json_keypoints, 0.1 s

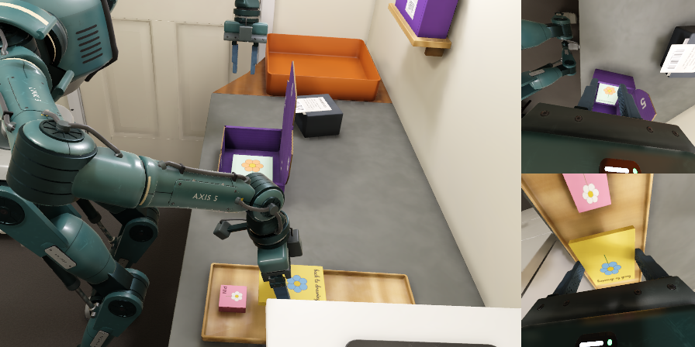R 514 -413 70, 29 -1 -96, 6 100 1, 89. L 446 200 194, -2 -25 -97, 100 -7 0, 36. Base. Camera 399 -955 738, 8 79 -61, 100 -5 7
{"right": {"points": [479.3, -412.3, 185.4, 510.2, -467.8, 69.9, 517.1, -358.7, 71.0]}, "left": {"points": [448.0, 230.2, 309.7, 473.8, 197.7, 193.6, 417.6, 201.6, 193.7]}, "base": [0.0, 0.0, 0.000]}

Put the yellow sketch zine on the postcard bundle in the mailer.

{"right": {"points": [469.3, -397.2, 232.7, 500.0, -449.7, 117.1, 506.5, -346.5, 118.2]}, "left": {"points": [447.9, 230.2, 309.7, 473.7, 197.7, 193.7, 417.6, 201.5, 193.7]}}
